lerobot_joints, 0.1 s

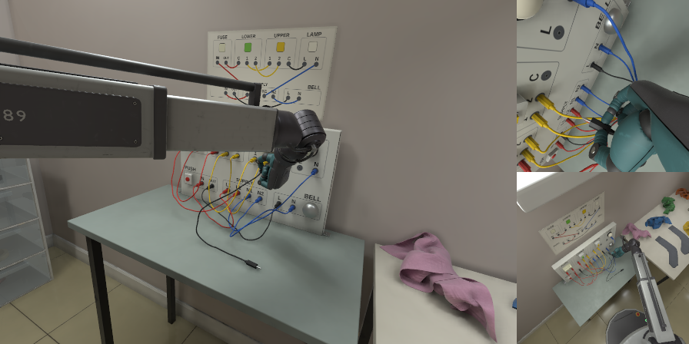R joints 16 87 162 43 -86 61, 722 -1 996, 2 98 -22, 34 -21 -92, 0, tips 18 36 104, 20 58 103, 7 33 70, -8 29 64, -17 31 57. Torso joints 667. Base. Camera 239 -446 1191, 70 65 -29, 70 -71 8
{"j1.pos": 15.7, "j2.pos": 87.4, "j3.pos": 162.0, "j4.pos": 43.4, "j5.pos": -86.2, "j6.pos": 61.0, "grip.pos": 0, "thumb_x.pos": 17.7, "thumb_y.pos": 35.6, "thumb_z.pos": 104.4, "index_x.pos": 20.1, "index_y.pos": 57.8, "index_z.pos": 102.9, "middle_x.pos": 7.1, "middle_y.pos": 32.6, "middle_z.pos": 70.5, "ring_x.pos": -7.6, "ring_y.pos": 29.0, "ring_z.pos": 64.2, "little_x.pos": -17.4, "little_y.pos": 30.8, "little_z.pos": 57.0, "t1.pos": 666.8, "forward.pos": 0.0, "left.pos": 0.0, "turn_left.pos": 0.0}

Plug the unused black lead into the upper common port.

{"j1.pos": 14.6, "j2.pos": 87.4, "j3.pos": 183.5, "j4.pos": 43.1, "j5.pos": -85.1, "j6.pos": 71.0, "grip.pos": 0, "thumb_x.pos": 18.7, "thumb_y.pos": 41.4, "thumb_z.pos": 101.0, "index_x.pos": 21.0, "index_y.pos": 50.2, "index_z.pos": 97.9, "middle_x.pos": 7.1, "middle_y.pos": 32.5, "middle_z.pos": 69.7, "ring_x.pos": -8.3, "ring_y.pos": 29.2, "ring_z.pos": 63.1, "little_x.pos": -17.0, "little_y.pos": 30.5, "little_z.pos": 57.9, "t1.pos": 666.8, "forward.pos": 0.1, "left.pos": 0.1, "turn_left.pos": 0.0}
